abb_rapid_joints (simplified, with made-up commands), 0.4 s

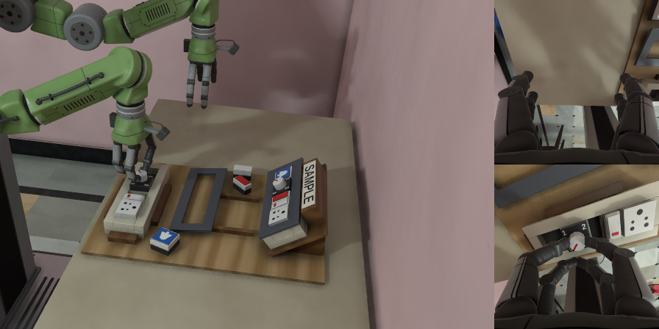R joints -24 -49 84 75 123 144 -107, 355 -76 79, 0 0 -100, -28 -96 0, 17, tips 18 -16 145, 18 18 145, -18 4 145, -18 -4 145. L joints 3 -30 95 51 111 158 -162, 454 220 150, 0 0 -100, 0 -100 0, 126, tips 18 74 147, 18 -74 147, -18 -74 147, -18 74 147. Torso joints 675. Base. Camera 677 -1062 805, -6 82 -56, 99 11 6
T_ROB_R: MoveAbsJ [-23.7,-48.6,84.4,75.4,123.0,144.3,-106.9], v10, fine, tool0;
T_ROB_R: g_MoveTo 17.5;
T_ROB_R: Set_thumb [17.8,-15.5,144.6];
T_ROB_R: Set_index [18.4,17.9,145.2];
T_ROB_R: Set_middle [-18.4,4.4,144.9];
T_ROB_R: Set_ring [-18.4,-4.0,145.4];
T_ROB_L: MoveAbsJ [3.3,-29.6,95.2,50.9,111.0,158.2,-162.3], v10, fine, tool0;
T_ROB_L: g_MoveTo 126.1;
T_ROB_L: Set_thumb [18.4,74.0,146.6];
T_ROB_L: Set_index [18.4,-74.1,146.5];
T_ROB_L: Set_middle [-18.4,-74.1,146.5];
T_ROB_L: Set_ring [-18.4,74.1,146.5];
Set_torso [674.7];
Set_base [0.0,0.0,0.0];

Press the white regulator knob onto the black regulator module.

T_ROB_R: MoveAbsJ [-23.5,-47.6,81.1,76.5,124.9,141.9,-105.2], v40, fine, tool0;
T_ROB_R: g_MoveTo 2.8;
T_ROB_R: Set_thumb [18.2,25.7,115.2];
T_ROB_R: Set_index [18.4,-37.2,97.5];
T_ROB_R: Set_middle [-18.4,-44.3,92.2];
T_ROB_R: Set_ring [-18.4,46.8,89.0];
T_ROB_L: MoveAbsJ [3.3,-29.2,95.0,50.6,111.0,158.2,-162.3], v10, fine, tool0;
Set_base [0.0,-0.1,0.0];
